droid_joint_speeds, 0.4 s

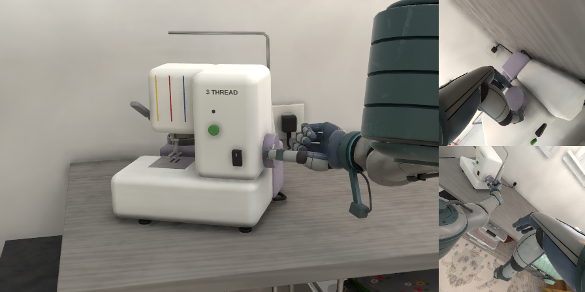R joints 152 5 52 102 -41 -38 47, 471 136 293, 0 0 -100, 78 62 0, 93, tips 15 -10 122, 21 103 119, 4 105 123, -13 105 119, -28 101 98. L joints 73 -6 -80 45 -12 -35 29, 654 605 118, -24 97 3, -95 -25 21, 28, tips 16 -14 122, 15 -82 123, 7 -33 70, -8 -28 64, -17 -31 56. Torso joints 733. Camera -373 117 435, 83 49 -26, 50 -87 -3

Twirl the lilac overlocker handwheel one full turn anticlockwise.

[0.00, 0.00, 0.00, -0.01, 0.01, -0.01, 0.00, 0.00, 0.000, 0.000, 0.000, 0.000, 0.000, 0.000, 0.000, 0.000, 0.000, 0.000, 0.000, 0.000, 0.000, 0.000, 0.000, -0.61, -0.08, -0.98, 0.31, 0.52, 0.05, 2.18, 0.86, 0.004, -0.015, -0.007, 0.003, 0.016, -0.005, 0.000, 0.000, 0.000, 0.000, 0.000, 0.000, 0.000, 0.000, 0.000, -0.001]
